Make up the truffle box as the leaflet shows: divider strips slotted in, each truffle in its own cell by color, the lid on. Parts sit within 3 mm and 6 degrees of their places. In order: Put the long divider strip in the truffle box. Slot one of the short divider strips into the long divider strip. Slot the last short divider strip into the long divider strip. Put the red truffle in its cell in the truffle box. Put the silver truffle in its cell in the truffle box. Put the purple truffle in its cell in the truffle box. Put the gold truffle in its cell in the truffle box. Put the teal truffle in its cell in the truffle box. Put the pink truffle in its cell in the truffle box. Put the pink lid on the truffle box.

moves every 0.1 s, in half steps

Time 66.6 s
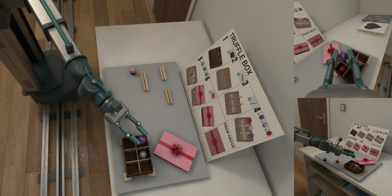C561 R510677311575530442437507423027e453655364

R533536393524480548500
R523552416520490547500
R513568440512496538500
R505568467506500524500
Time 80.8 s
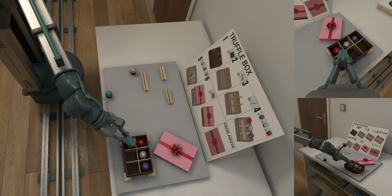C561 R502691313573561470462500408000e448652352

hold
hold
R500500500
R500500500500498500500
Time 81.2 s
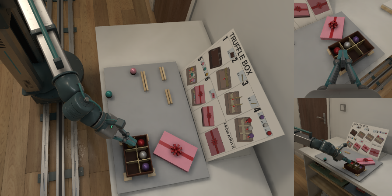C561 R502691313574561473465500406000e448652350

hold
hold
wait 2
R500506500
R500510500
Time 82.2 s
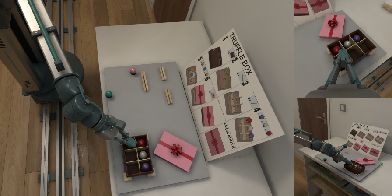C561 R502694313574561473466500406000e448654349

hold
hold
R499500499
R496500499
hold
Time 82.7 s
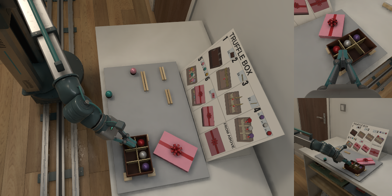C561 R502694312574561473466500406000e448655349

R494500498
hold
hold
hold
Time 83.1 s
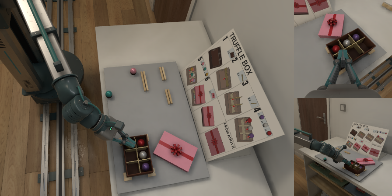C561 R501694312574561473466500406000e447655349

hold
R500492500
R500482500500500500514
R501478501500500500513
R501480501500500500528
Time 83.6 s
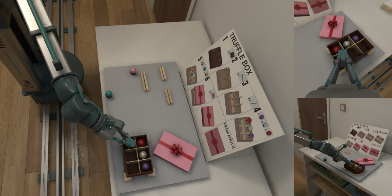C561 R501692312574561473466500406001e447653349

R500484500
R500488500500500500528
R500490500
R500492500
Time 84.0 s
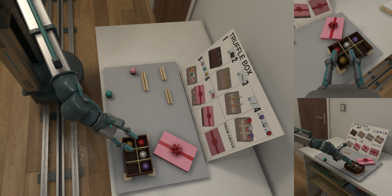C561 R501690312574561473466500406034e447651349

hold
hold
hold
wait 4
R494498510
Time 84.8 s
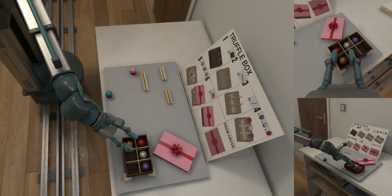C561 R501689312574561473466500406033e447651349

R487496523500502500506
R477490550500504500500
R467484573500506497505
R456480595500506497500
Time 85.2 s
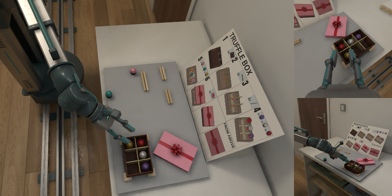C561 R498688320574561471464500407033e445650356

R450478608500508497508
R447480614500508497500
R447482616499508499507
R449484615499508499500
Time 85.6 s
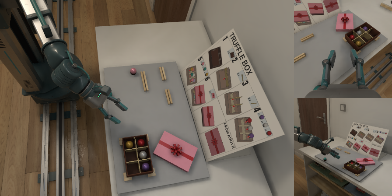C561 R489684338573560468460500408044e436647376

R450486611499508499500
R450492608500506497500
R451498604500506497504
R455508596500506497500
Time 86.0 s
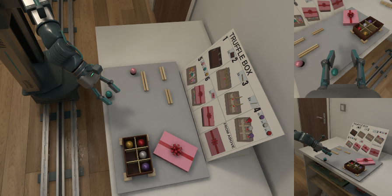C561 R482683356573559465456500410048e428646395

R460518587500506497500
R471526565
R480530541
R491522519
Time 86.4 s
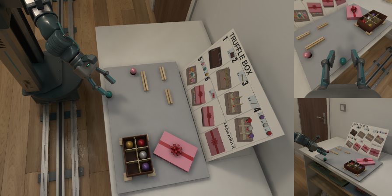C561 R477687366573558463454500411048e423648407

hold
hold
hold
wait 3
R500510500500502500497
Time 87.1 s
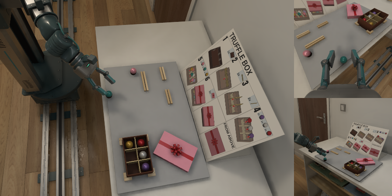C561 R477688367573558463454500411048e422649408

R500520500500502500491
R500538500
R499548499500500500493
R499550499
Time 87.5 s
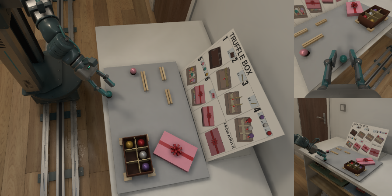C561 R477693367572558462454500411037e423653408

R499540499
R500524500
R499512501
hold
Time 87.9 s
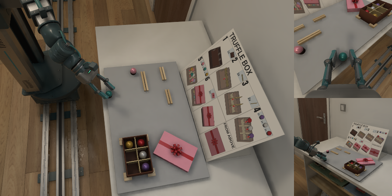C561 R477698366573558462454500411037e423658408

R500502500500500500489
R500500500
hold
hold
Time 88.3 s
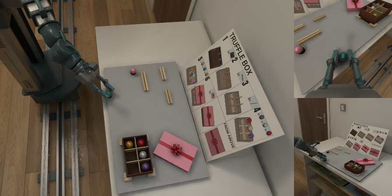C561 R477698366573558462454500411027e423658408

hold
hold
R500486500
R502468494
R510442477
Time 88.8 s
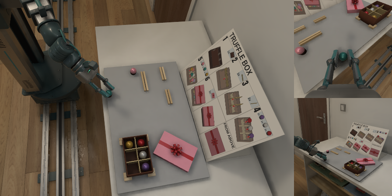C561 R477695366573558463454500411027e423656408

R520422453499502501500
R532422422500504500500
R543434394500506500500
R551454374500508500500
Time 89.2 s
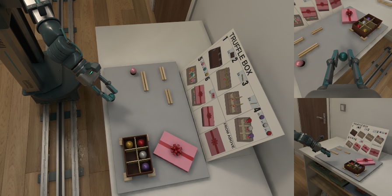C561 R482684354571558461452500412027e427647399

R554470364499510499500
R557482361499510499500
R557492361499508499500
R556498362500508500500
